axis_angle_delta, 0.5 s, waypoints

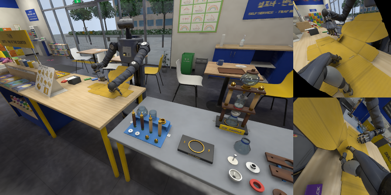R 380 -208 797, 1 3 -100, 18 98 3, 0, tips 37 83 86, 27 139 101, 5 40 64, -10 37 59, -22 37 55. L 518 129 800, -52 6 -85, 29 95 -11, 96, tips 16 11 122, 21 -106 124, 4 -106 126, -13 -107 121, -28 -103 103. Base. Camera 1359 948 1394, -75 -42 -51, -47 88 -4

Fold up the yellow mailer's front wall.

right position: 4.4 -3.9 6.2; rotation: 0.79 0.02 -0.61 2.2; thumb: 0.1 0.0 0.0; index: 0.1 0.4 -0.4; middle: 0.0 0.0 0.0; ring: 0.0 0.0 0.0; little: 0.0 0.0 0.0
left position: -0.2 0.2 -0.8; rotation: 0.94 0.33 -0.05 1.4; thumb: 0.1 -0.2 0.1; index: 0.0 0.0 0.0; middle: 0.0 0.0 0.0; ring: -0.2 0.7 0.3; little: 0.0 -0.1 0.0
base: 0.0 0.0 0.0
